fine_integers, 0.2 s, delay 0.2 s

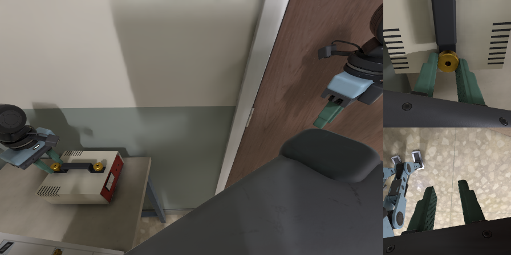R 198 -468 310, 0 0 -100, 1 -100 0, 30. L 589 209 118, 0 0 -100, -68 74 0, 25. Base. Camera 121 -42 565, 61 -36 -70, -51 -86 0
19801,-46811,31050,31388,147,-24,3012,58895,20876,11768,-11374,29272,2,2505,0,0,0

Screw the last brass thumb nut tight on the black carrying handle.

19847,-46811,31025,31389,156,-42,3012,59119,20582,11764,-116,31423,-1,0,5,3,-1
